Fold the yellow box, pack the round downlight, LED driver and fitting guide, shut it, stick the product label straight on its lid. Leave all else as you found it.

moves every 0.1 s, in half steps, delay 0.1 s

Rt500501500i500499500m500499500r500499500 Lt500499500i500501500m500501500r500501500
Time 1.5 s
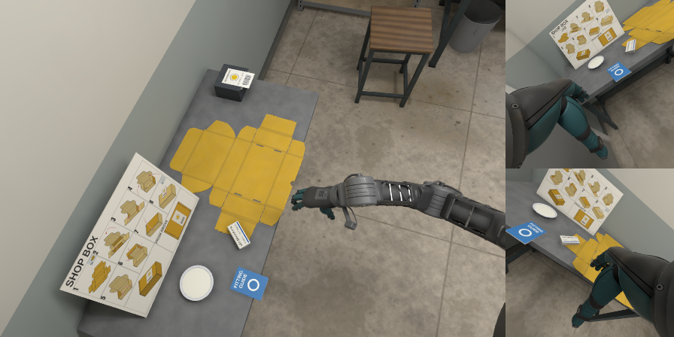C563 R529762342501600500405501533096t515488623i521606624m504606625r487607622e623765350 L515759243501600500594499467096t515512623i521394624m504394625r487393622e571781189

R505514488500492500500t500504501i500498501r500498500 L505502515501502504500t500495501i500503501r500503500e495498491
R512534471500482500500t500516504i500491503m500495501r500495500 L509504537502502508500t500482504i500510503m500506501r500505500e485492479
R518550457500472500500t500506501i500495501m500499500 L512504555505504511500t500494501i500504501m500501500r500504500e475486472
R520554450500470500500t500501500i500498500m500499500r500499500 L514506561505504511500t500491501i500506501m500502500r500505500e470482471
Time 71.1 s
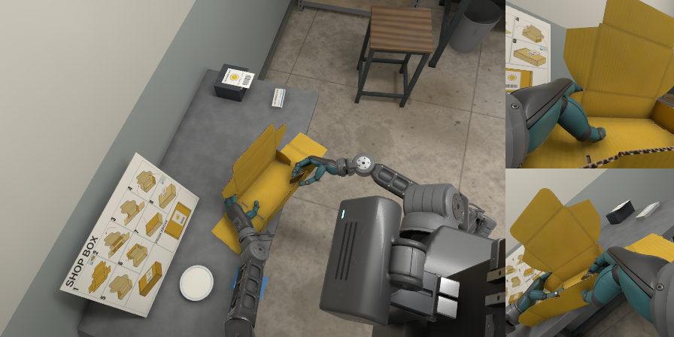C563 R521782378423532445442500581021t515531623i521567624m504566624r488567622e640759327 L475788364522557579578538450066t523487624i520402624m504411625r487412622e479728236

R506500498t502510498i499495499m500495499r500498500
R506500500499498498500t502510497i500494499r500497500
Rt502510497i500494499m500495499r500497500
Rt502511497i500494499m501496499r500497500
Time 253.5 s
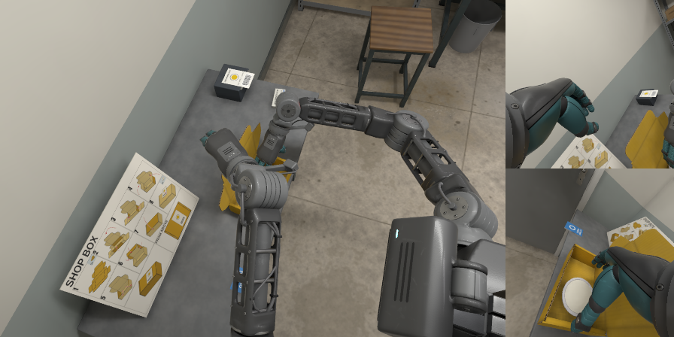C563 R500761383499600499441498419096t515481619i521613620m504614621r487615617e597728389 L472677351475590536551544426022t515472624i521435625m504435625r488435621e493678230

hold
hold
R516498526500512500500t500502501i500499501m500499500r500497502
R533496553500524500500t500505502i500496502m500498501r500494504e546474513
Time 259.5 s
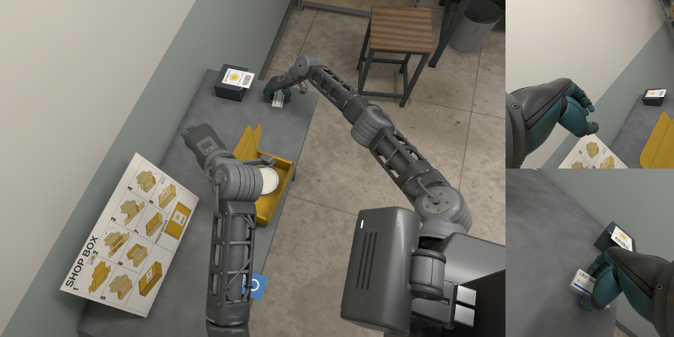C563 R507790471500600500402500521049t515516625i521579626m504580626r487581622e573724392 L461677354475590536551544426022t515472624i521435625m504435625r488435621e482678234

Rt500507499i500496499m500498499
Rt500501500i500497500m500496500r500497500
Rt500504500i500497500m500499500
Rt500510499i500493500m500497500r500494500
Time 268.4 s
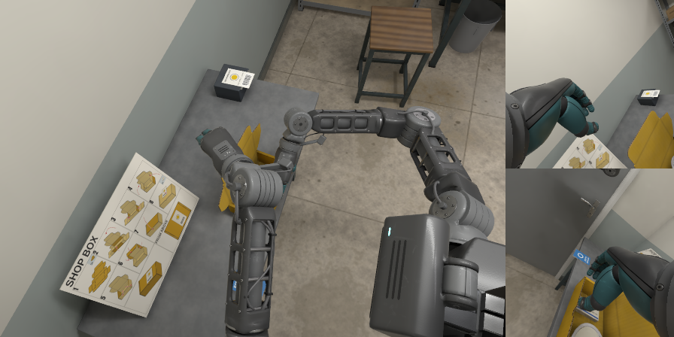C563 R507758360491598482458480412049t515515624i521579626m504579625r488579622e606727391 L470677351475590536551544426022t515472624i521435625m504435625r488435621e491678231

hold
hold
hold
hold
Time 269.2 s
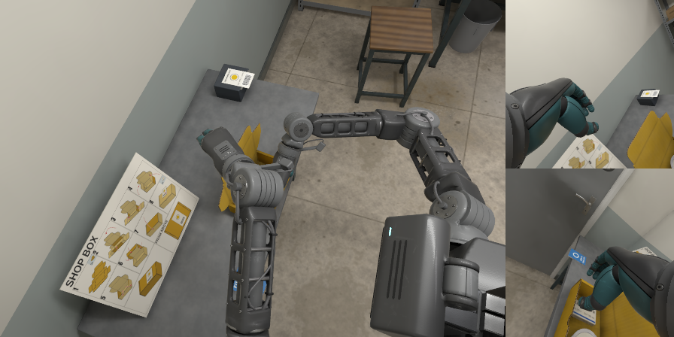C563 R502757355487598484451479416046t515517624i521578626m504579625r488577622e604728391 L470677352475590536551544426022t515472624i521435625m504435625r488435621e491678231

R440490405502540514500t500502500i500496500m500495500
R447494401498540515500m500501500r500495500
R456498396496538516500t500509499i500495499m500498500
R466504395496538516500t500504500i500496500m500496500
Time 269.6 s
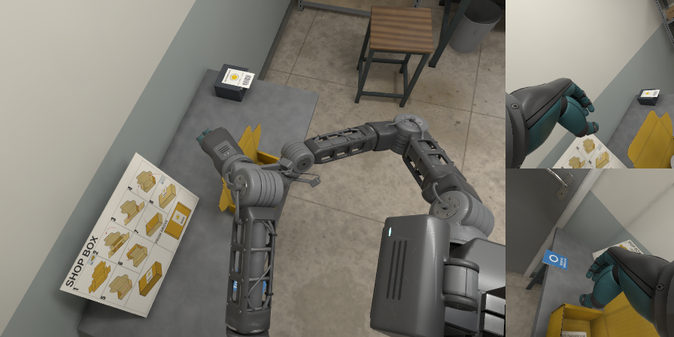C563 R489755337475597491431476431036t515521624i521572626m504574625r488572622e598733389 L470677351475590536551544426022t515472624i521435625m504435625r488435621e491678231

R475510397497538518500r500499500
R484516400495538518500m500495500r500499500
R493522406494536521500t500504499i500498499m500499500r500499500
R501528412494536521500t500501500i501499500m500498500r500498500
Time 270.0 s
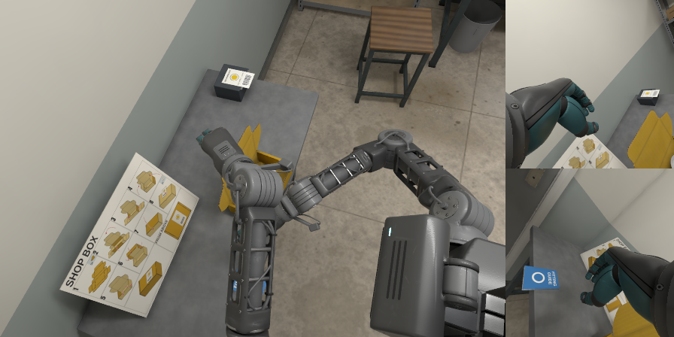C563 R483757317464593497419467452028t515525624i520568626m504569625r488569622e590744381 L470677351475590536551544426022t515472624i521435625m504435625r488435621e491678231

R507532420494534523500t500505499i500496499
R512536428493532525500t500500501i500499500m500498500r500498500
R517540438494530529500t500504500i500498500r500499500
R521542446494530529500t500498500i500502500m500501500
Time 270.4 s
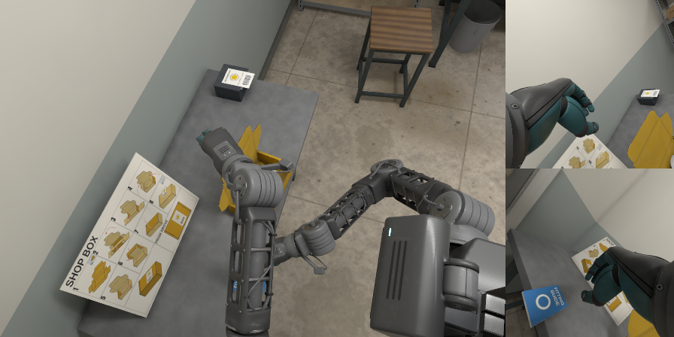C563 R484763301450587503416453473022t515529624i521565625m504568625r488567622e591762365 L470677351475590536551544426022t515472624i521435625m504435625r488435621e491678231

R525544453497530530500t500498500i500501500m500499500
R526546461495528531500
R528548469495526533500e579532417
R528550475495524533500e572520428
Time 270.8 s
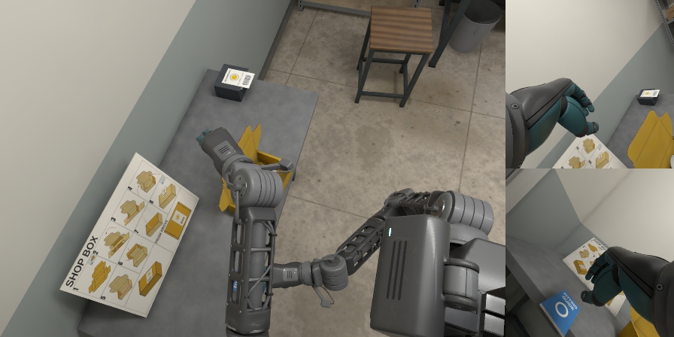C563 R488771292435575511424436492024t515528624i521567625m504567625r488567622e604776345 L470677351475590536551544426022t515472624i521435625m504435625r488435621e491678231

R529550479496522535500e561512438
R528550481494522535500e544508451
R529550485494520535500e522504470
R524548491494518535500
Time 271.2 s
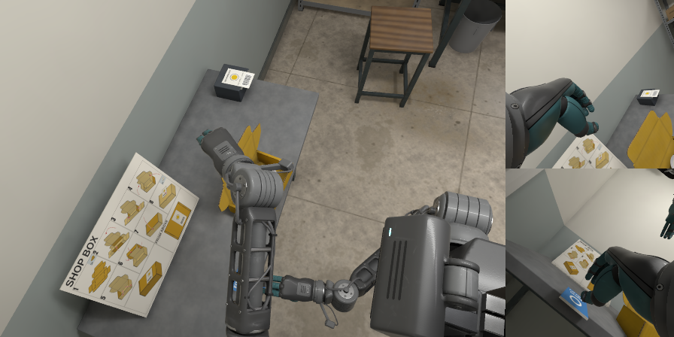C563 R493781287422560520440420506024t515527624i521567625m504566625r488567622e617779333 L470677351475590536551544426022t515472624i521435625m504435625r488435621e491678231

R512552498500512534500
R499552502505504530500
R494536502506500519500
R496514501
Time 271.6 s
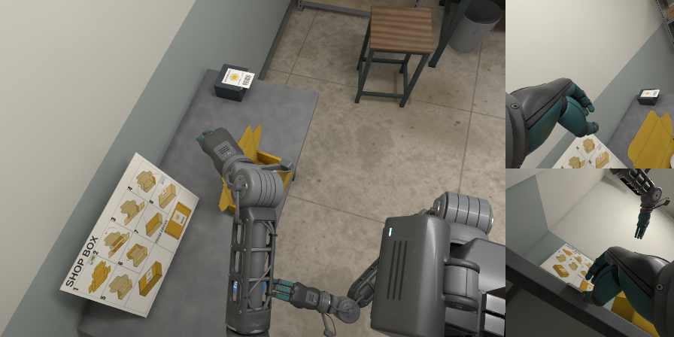C563 R496790286413541526461409512024t515527624i521567625m504566625r488567622e615779331 L470677351475590536551544426022t515472624i521435625m504435625r488435621e491678231

hold
R500500500
hold
R491500505
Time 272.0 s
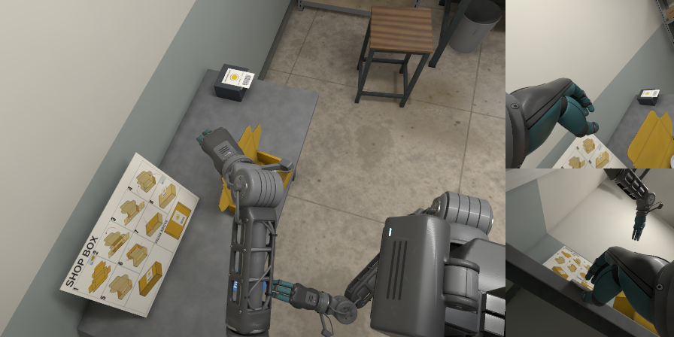C563 R495792287411538526464407510024t515527624i521567625m504566625r488567622e613779332 L470677351475590536551544426022t515472624i521435625m504435625r488435621e491678231

R476500509
R462502513
R458502515
R468502512
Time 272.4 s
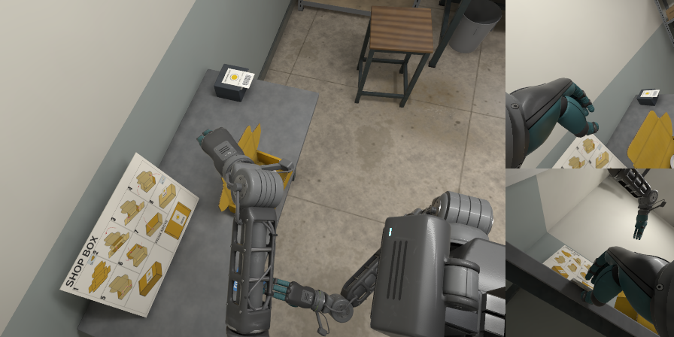C563 R491792288411538527464407510024t515527624i521567625m504566625r488567622e610780331 L470677351475590536551544426022t515472624i521435625m504435625r488435621e491678231

hold
R496502501
R500500500
Rt500501500i500501500r500497500
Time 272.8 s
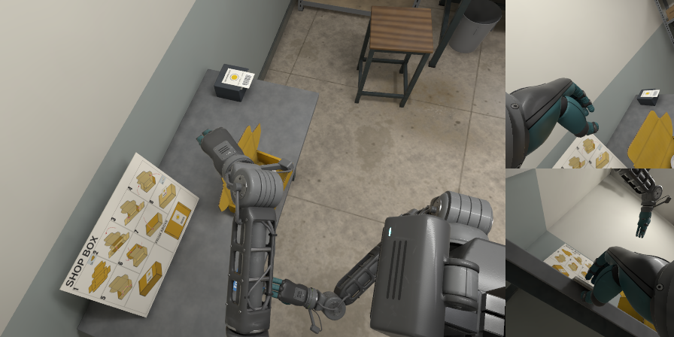C563 R487793290411538527464407510024t515527624i521567625m504566625r488567622e608780331 L470677351475590536551544426022t515472624i521435625m504435625r488435621e491678231

Rt501507499i500498500m500499500
Rt500501500i500501500m499500500
Rt500507499i500497500m500498500
Rt499499500m500498500
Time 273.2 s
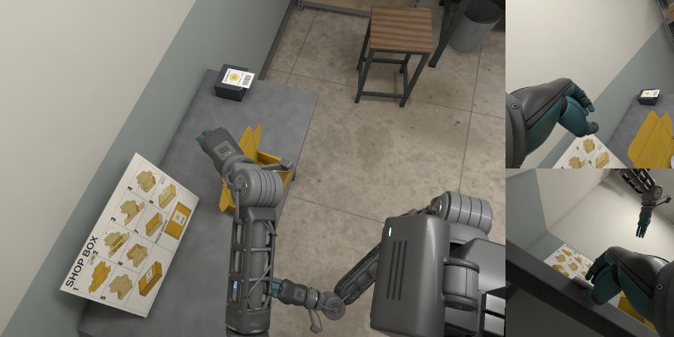C563 R487793290411538527464407510020t516531624i521566625m504566625r488564622e607780331 L470677351475590536551544426022t515472624i521435625m504435625r488435621e491678231

Rt500503499i500498500m500499500
Rt500498501i500499500m500499500
Rt500504500i500499500
Rt500501501i500497500m500496500r500497500
Rt500499500i500499500m500499500
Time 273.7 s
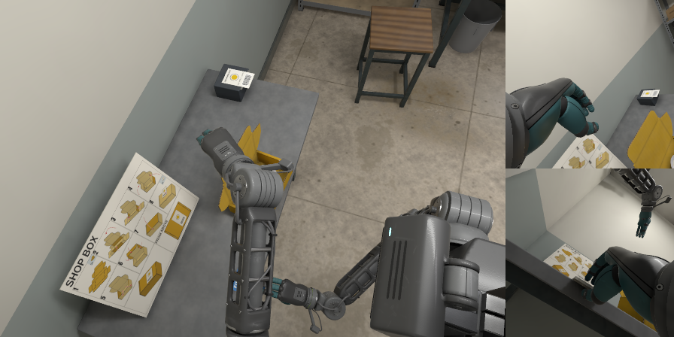C563 R487793290411538527464407510017t515532624i521564625m504564625r488564622e607780331 L470677351475590536551544426022t515472624i521435625m504435625r488435621e491678231

Rt500504499i500498500m500498500
Rt500500501i500498500m500499500
Rt500504499i500499500r500497500
Rt500501500i500497500m500496500
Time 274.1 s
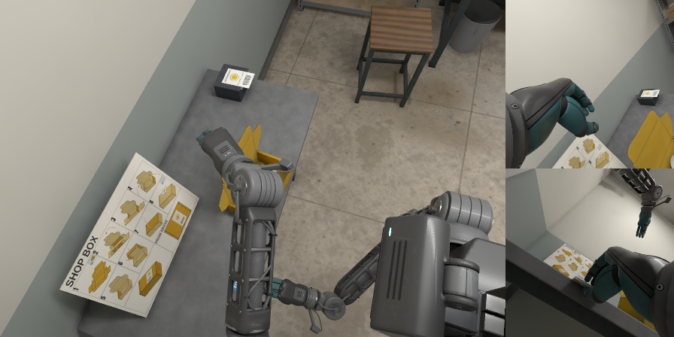C563 R487793290411538527464407510011t515535624i521561625m504561625r488561622e607780331 L470677351475590536551544426022t515472624i521435625m504435625r488435621e491678231

Rt500503499i500499500m500499500
Rt501508498i500496499m500498499r500499500
Rt501515495i500493497m500497498
Rt501514495i500493497r500497500
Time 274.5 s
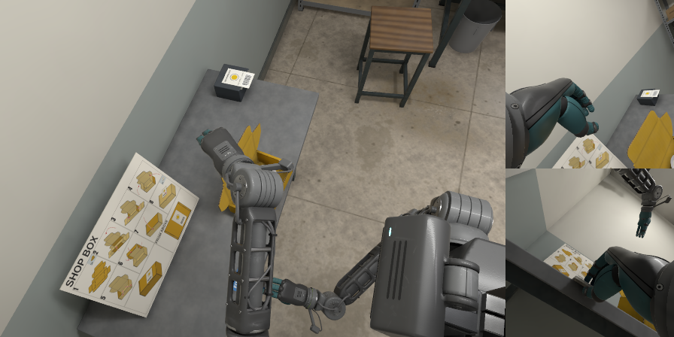C563 R487793290411538527464407510006t515538623i521559625m504559625r488558622e607780331 L470677351475590536551544426022t515472624i521435625m504435625r488435621e491678231

Ri500493498m500496499
Rr500497499
Rr500497499
Ri499492498
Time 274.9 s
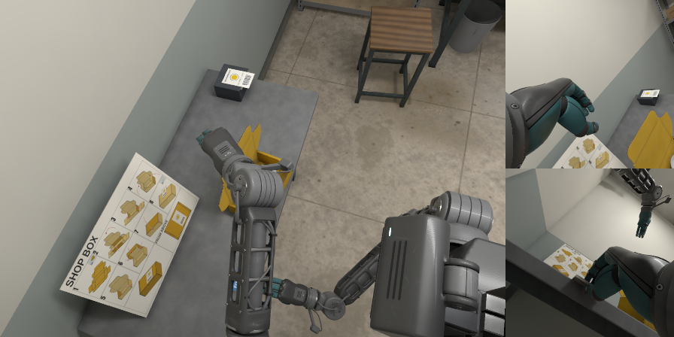C563 R487793290411538527464407510002t516541623i521558624m504558625r488557622e607780331 L470677351475590536551544426022t515472624i521435625m504435625r488435621e491678231

Rm501496498
hold
R500492500
R500474500t501513495i500493497
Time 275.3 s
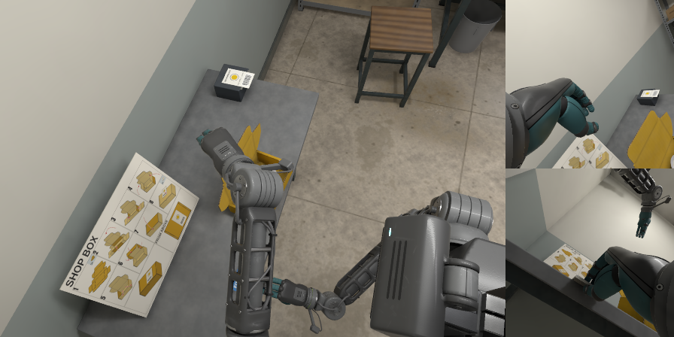C563 R487793290411538527464407510002t515540623i521557625m504557624r487556622e607780331 L470677351475590536551544426022t515472624i521435625m504435625r488435621e491678231

R497450503
R491428505
R489432505
R492460502
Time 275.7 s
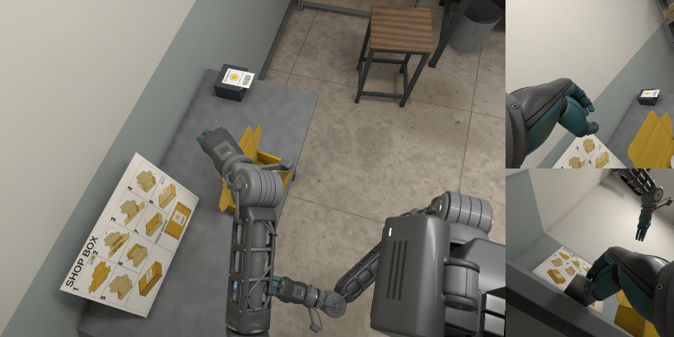C563 R486782290411538526464407510000t516542622i521558625m504557624r487556622e608780332 L470677351475590536551544426022t515472624i521435625m504435625r488435621e491678231

Rt501510497i499490497r500498499
hold
hold
R492476502498498486500
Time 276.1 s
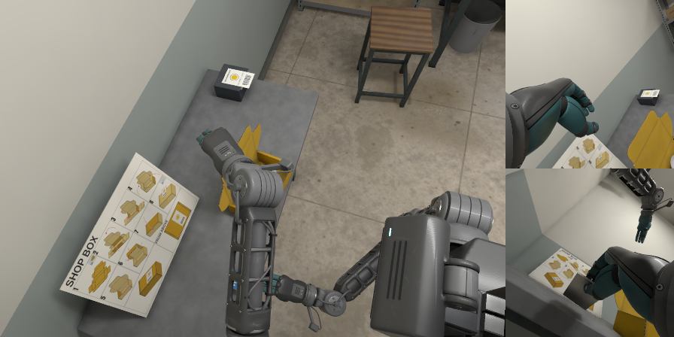C563 R485779290411538526464407510000t516543623i520558625m504557624r487555621e608780332 L470677351475590536551544426022t515472624i521435625m504435625r488435621e491678231

R485450505497496470500
R481432506495494462500
R480434508494492460500e486506475
R481434514495488462500e460502498
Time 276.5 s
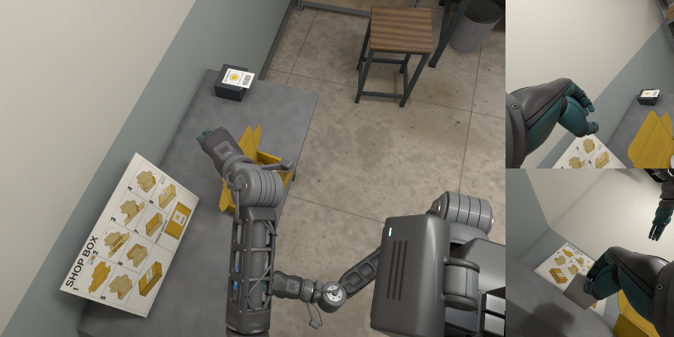C563 R483771291420555523446417512000t516542623i520558625m504557624r487555621e610780327 L470677351475590536551544426022t515472624i521435625m504435625r488435621e491678231

R481432520497486461500e437498519
R482434524495482464500e424492533
R483436528493478464500e416484546
R486440538495474468500t500509496i500490495m500497499e420474560
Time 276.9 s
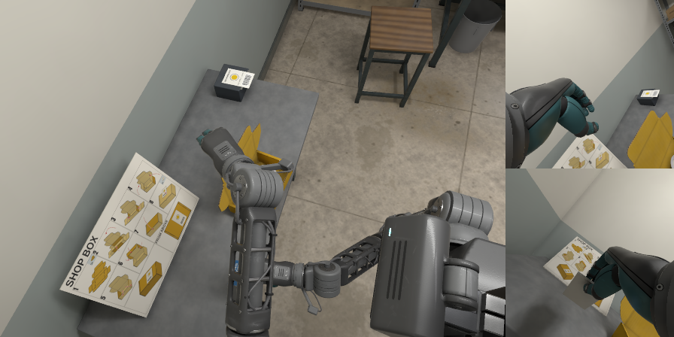C563 R479758295435575513425434507000t516542623i520558625m504557624r487555621e599780330 L470677351475590536551544426022t515472624i521435625m504435625r488435621e491678231

R489442547493472471500
R495450558492468475500
R497456568492464481500
R503468579493460490500
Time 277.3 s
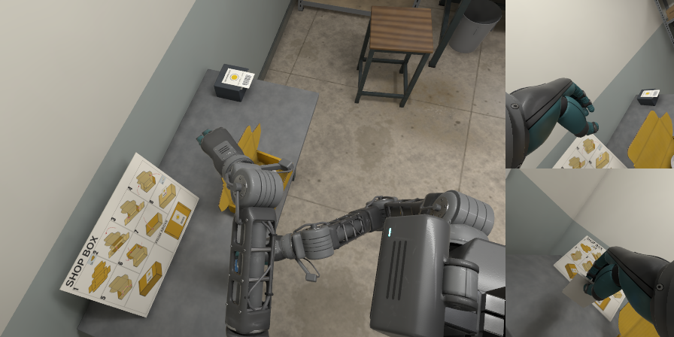C563 R478748304449586498414449493000t516542622i521558624m504557624r487555621e585774343 L470677351474590536551544426022t515472624i521435625m504435625r488435621e491678231

R507478586492460494500
R513488590491460498500
R516494593492460502500e557452579
R519504597492460507500e560458561
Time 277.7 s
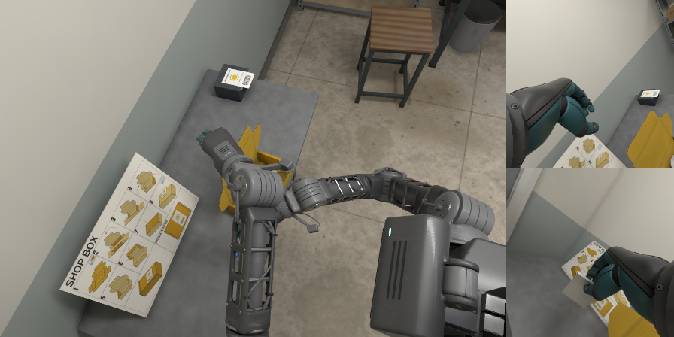C563 R480743320455587481418451472000t516542622i521558624m504557624r487555621e589764362 L470677351475590536551544426022t515472624i521435625m504435625r488435621e491678231

R519510599490460509500e551468543
R520516601489462512500e537482524
R521518602489462514500e516496506
R523524604489464514500
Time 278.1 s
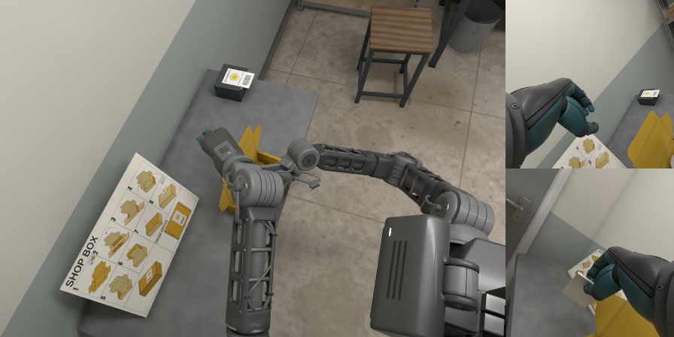C563 R484745340456582463431443455000t516542622i521558624m504557624r487555621e599758372 L470677351475590536551544426022t515472624i521435625m504435625r488435621e491678231

R523528604488464516500
R524532606488464516500
R524534608487464519500
R524536608487464519500
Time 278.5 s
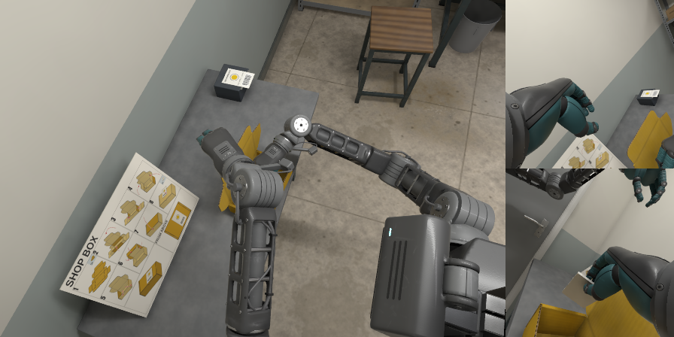C563 R489750361458573447451432445000t516542622i521558624m504557624r487555621e597758371 L470677351475590536551544426022t515472624i521435625m504435625r488435621e491678231

R524538601486468517500t499510497
R515524564491478511500
R507512523
hold
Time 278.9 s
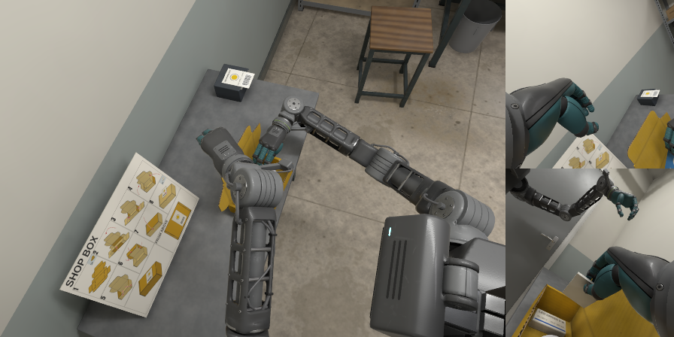C563 R493755378461564434469423445000t515542623i521558624m504557624r487555621e587754373 L470677352474590536551544426022t515472624i521435625m504435625r488435621e491678231

hold
hold
R492538494t499509496i500492497m500498499
R486576488501498498500t499508497m500499500
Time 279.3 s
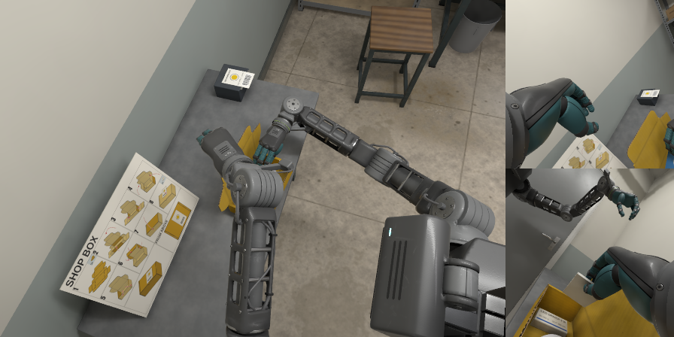C563 R493756377462564434468423444000t515542623i521558624m504557624r487555621e586753373 L470677351475590536551544426022t515472624i521435625m504435625r488435621e491678231

R488590487503498497500t499507497i500493498r501499500
R492570494505498496500t499506498
R499552504505500496500
R502538508505500496500
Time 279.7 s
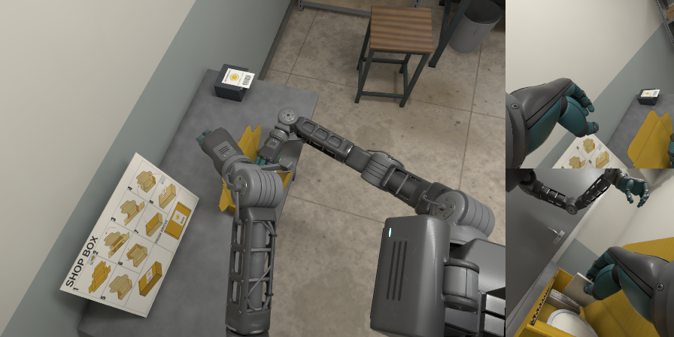C563 R491772376464566435468425442001t515541623i521557625m504557625r488556622e583755370 L470677351475590536551544426022t515472624i521435625m504435625r488435621e491678231

R504534505507500496500
R501534504508500498500t499508497
R501534504507500496500
R501532502507500496500t500507498i500496499
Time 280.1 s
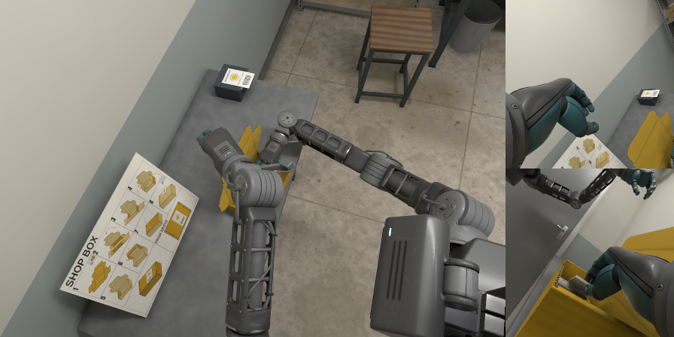C563 R491779377465570437466428439002t515539624i521556624m504557625r488555622e582755370 L470677351475590536551544426022t515472624i521435625m504435625r488435621e491678231

R500520500t500503499i500499500m500499500r500499500
R499510498504500499500t500500499i500502500m500501500r500501500
R500502500504500499500t500499499i500503500m500503500r500503500
R500500500t500502499i500501500m500501500r500501500
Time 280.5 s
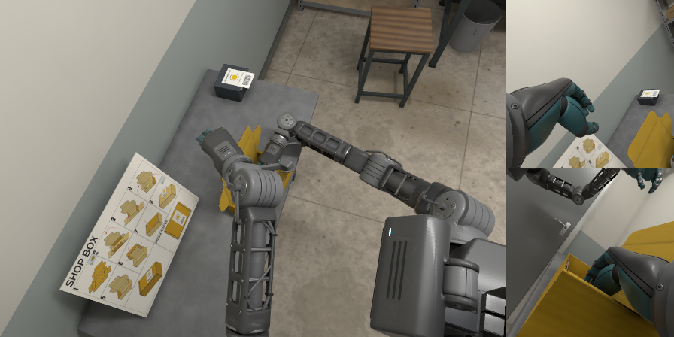C563 R491782377466572439465430437006t515537624i521558625m504558625r488556622e582755370 L470677351475590536551544426022t515472624i521435625m504435625r488435621e491678231

Rt500499500i500502500m500502500r500503500
R501498502503500497500t500494500i500506500m500505500r500508500
R506494513510500493500t500491500i500508500m500506500
R513486528520500490500t500491500i500507500m500506500r500507500e518480526
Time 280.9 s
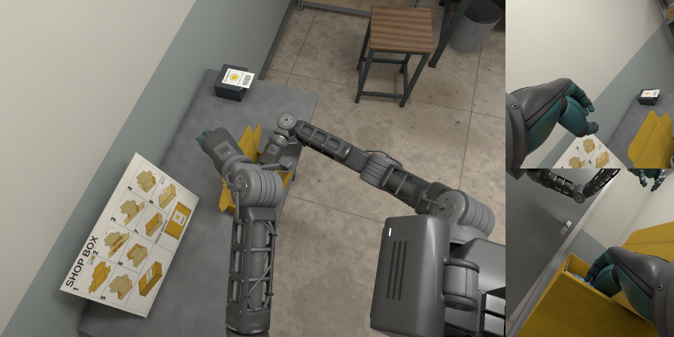C563 R492782377467574441464433436014t515533624i521562625m504562625r488562622e582755370 L470677351475590536551544426022t515472624i521435625m504435625r488435621e491678231

R514462533518500490500t500496501i500502501
R514438531511500495500t500498501i500501501r500503500
R511424524
R510426520
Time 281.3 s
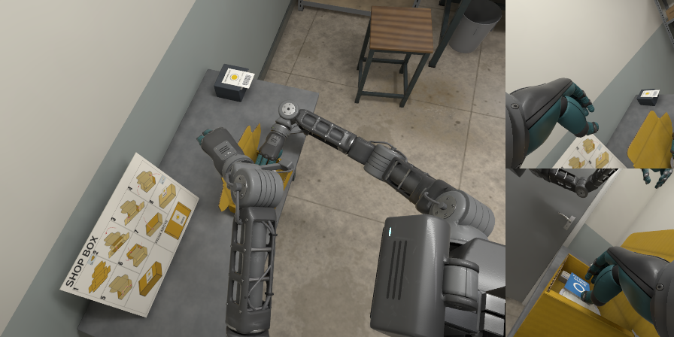C563 R494774383471581449461442429025t515527625i521567626m504567625r488567622e585751375 L470677351475590536551544426022t515472624i521435625m504435625r488435621e491678231

R508450512
R504478505
hold
hold
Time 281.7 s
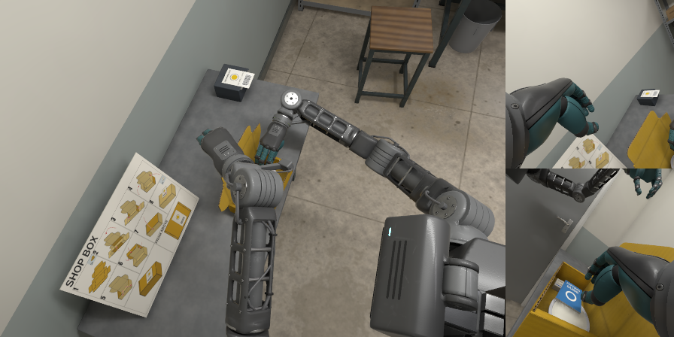C563 R496766386471581449461442429025t515527625i521567626m504567625r488568622e586748378 L470677351475590536551544426022t515472624i521435625m504435625r488435621e491678231

hold
R495512491503516503500 L504524499496510499500m500499500r500499500
R492522481506530506500t500499500i500501500m500501501 L507548496492518500500i500499500
R496528472509538508500 L508564493489524499500
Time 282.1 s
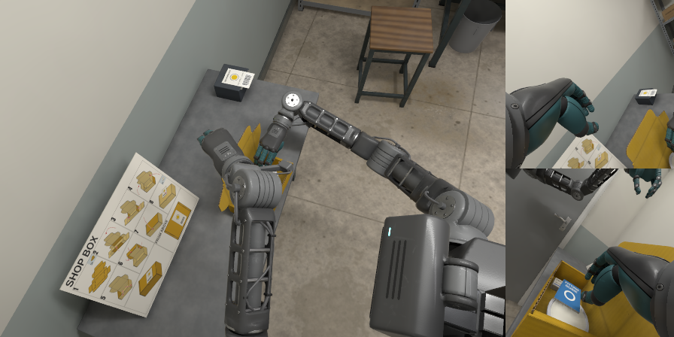C563 R494767385467581452457442431025t515527625i521567626m504567625r488568622e588749377 L470680351476591535548542423022t515472624i521435625m504435625r488434621e491678230

R496522474509540508500 L511562495489524499500t500501500
R497516476509540508500 L508562498489524499500
R497512476509540508500m500501500r500501500e575528471 L508562498489524499500m500499500r500499500
R500508473507538508500 L509562495489526499500
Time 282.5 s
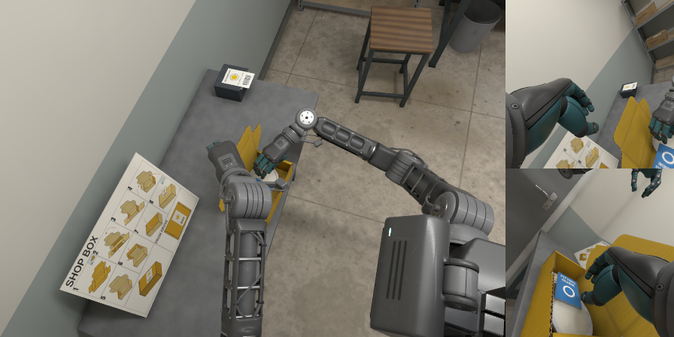C563 R493771380453582468442444441027t515526625i521568626m504568626r488568622e603758372 L472692350482593532535536414024t515473624i521434625m504434625r488434621e488686228

R501502475507538508500 L511562495489526499500i500499500
R503496476505540509500 L509562495489524499500e494528495
R503490476505540509500t500499500i500501500r500501500 L508560498489524499500t500501500e497526497
R505486475504540507500 L507562496489524499500e498528499
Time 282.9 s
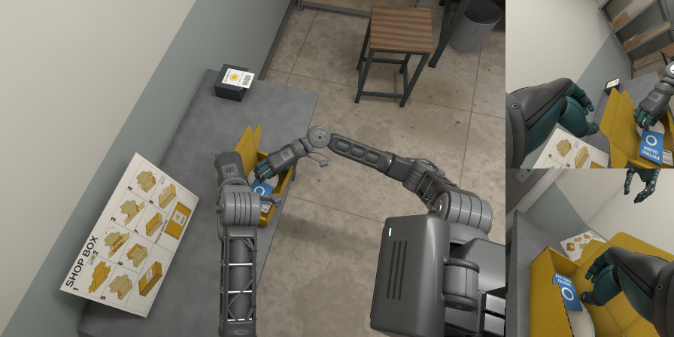C563 R493771376442580486431443456028t515526625i521568626m504569626r488569622e616762366 L475705349487595527519530406025t515473624i521433625m504433625r488433621e486692227

R503480476502540508500 L510562497489524499500m500499500r500499500e500532500
R504472478502540506500e523510480 L510562497489524499500e499532502
R504464478500538506500t501499500i500501500m500501500e514528450 L510560497489524499500i500499500e502532506
R504452480499538504500 L509560495489524499500e503532510
